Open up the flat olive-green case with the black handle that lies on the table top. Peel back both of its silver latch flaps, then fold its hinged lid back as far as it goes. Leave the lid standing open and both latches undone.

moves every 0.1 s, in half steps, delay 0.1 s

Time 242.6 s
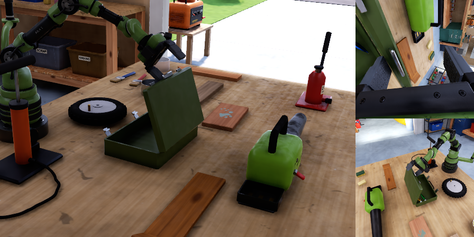C523 R503604592573557462550418474093

R565494465489500479500
R558500470491498481500
R550504474490498483500
R542506480491500485500
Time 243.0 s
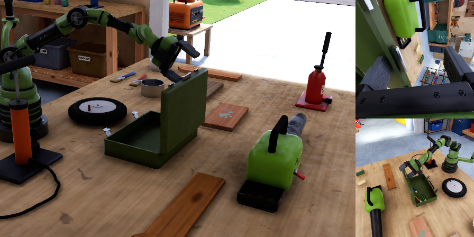C523 R515602586579545459540411479093

R535506484493500486500
R526506488
R519504491496500493500
R512502495497500495500
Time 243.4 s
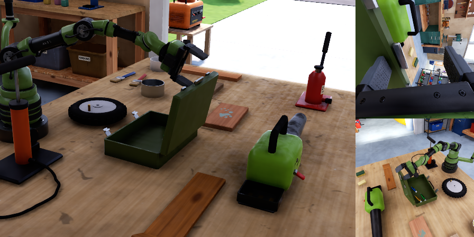C523 R521603583583536457532407483093

hold
hold
hold
R476498514504500509500
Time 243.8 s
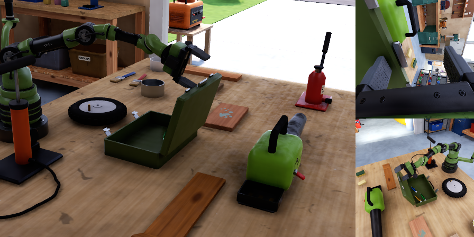C523 R523604582583534457530406484093

R447494529509500519500
R414488543515500529500
R395488551518500534500
R393488552518500534500
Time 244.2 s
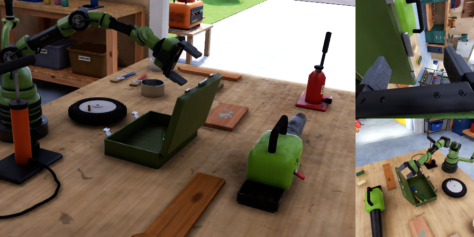C523 R513602587579546459541411479093

R405492547515500531500
R437496533511500521500
R469500517
hold
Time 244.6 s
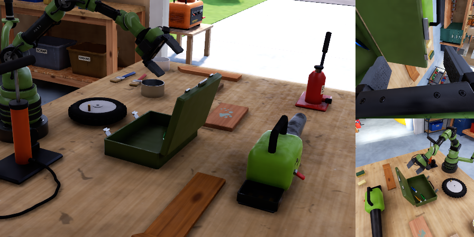C523 R498600594571561464554421472093

hold
hold
hold
hold
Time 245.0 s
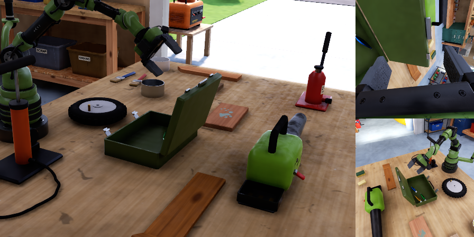C523 R498601595570562464555421472093

hold
hold
hold
hold
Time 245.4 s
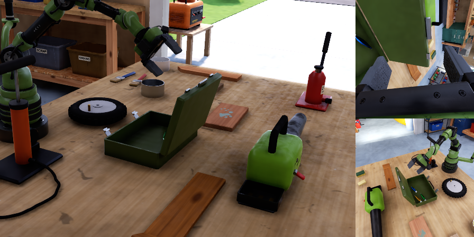C523 R498601595570562464555421472093

hold
hold
hold
hold
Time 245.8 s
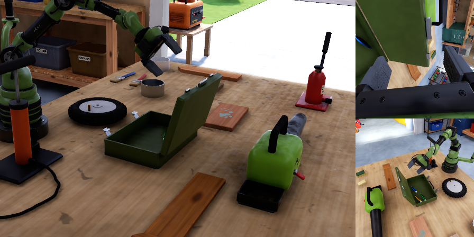C523 R498601595570562464555421472093

done
